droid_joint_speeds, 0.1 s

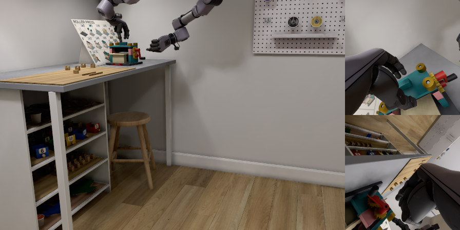R joints -2 -5 71 72 -68 148, 401 -12 899, 77 63 -10, -61 68 -41, 0, tips 21 44 80, 20 46 124, 5 43 75, -11 40 66, -27 37 60. L joints 16 -6 75 42 -68 -69, 527 74 959, 10 -24 -97, -46 85 -25, 53, tips 17 -7 125, 23 -75 125, 5 -75 125, -11 -40 65, -27 -37 59. Torso joints 774. Base. Camera -1268 1119 998, 76 -60 -24, -62 -79 -1

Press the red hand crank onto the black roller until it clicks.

[0.01, 0.00, -0.01, 0.00, 0.00, 0.00, 1.00, 0.000, 0.000, 0.000, 0.000, 0.000, 0.000, 0.000, 0.000, 0.000, 0.000, 0.000, 0.000, 0.000, 0.000, 0.000, -0.76, 0.09, 1.00, -0.02, -0.03, 0.65, 0.57, 0.000, -0.018, 0.000, 0.000, 0.000, 0.000, 0.000, 0.000, 0.000, 0.000, 0.000, 0.000, 0.003, -0.002, 0.009, 0.000, 0.000, 0.000, 0.00]
